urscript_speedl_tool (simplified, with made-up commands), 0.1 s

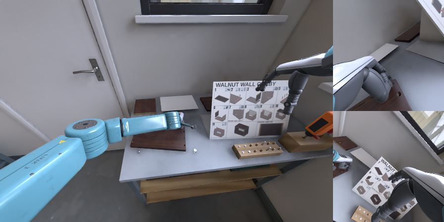R 327 198 282, 0 100 0, 0 0 100, 96, tips 15 -12 123, 21 106 124, 4 106 125. L 91 504 428, 25 97 9, -8 11 -99, 0, tips 21 -44 80, 17 -49 125, 6 -44 75. Base. Head 0 42. Camera 1297, 0 67 74, 100 0 0

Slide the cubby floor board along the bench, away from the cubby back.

right: speedl(in_tool([0.000, 0.000, 0.000, 0.00, 0.00, 0.00]), a=5)
right: rq_move(0)
right: set_thumb([0.000, 0.000, 0.000])
right: set_index([0.000, 0.000, 0.000])
right: set_middle([0.000, 0.000, 0.000])
left: speedl(in_tool([0.010, 0.031, 0.000, -0.01, 0.01, 0.08]), a=5)
left: rq_move(255)
left: set_thumb([0.000, 0.000, 0.000])
left: set_index([0.005, 0.012, -0.007])
left: set_middle([0.000, 0.000, 0.000])
set_base([0.000, 0.000, 0.00])
set_head([0.00, 0.00])
